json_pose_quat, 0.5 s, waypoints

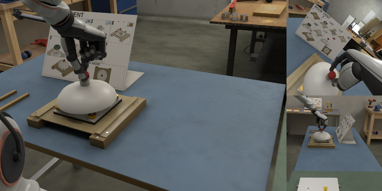R 573 224 162, 0 -1 -100, 100 4 0, 8, tips 7 45 176, 36 85 178, 10 64 99, -14 58 88, -31 58 80. Base. Camera -95 -347 526, 78 42 -47, 46 -89 -4
{"arm": {"position": [0.573, 0.224, 0.162], "rotation": [0.004, 0.694, 0.720, -0.001], "gripper": 0.008, "thumb": [0.007, 0.045, 0.176], "index": [0.036, 0.085, 0.178], "middle": [0.010, 0.064, 0.099], "ring": [-0.014, 0.058, 0.088], "little": [-0.031, 0.058, 0.080]}, "base": [0.000, 0.000, 0.000]}

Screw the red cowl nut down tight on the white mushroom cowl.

{"arm": {"position": [0.573, 0.225, 0.162], "rotation": [-0.001, 0.694, 0.720, -0.002], "gripper": 0.000, "thumb": [0.022, 0.041, 0.176], "index": [0.021, 0.090, 0.178], "middle": [0.010, 0.064, 0.098], "ring": [-0.014, 0.059, 0.087], "little": [-0.031, 0.058, 0.079]}}
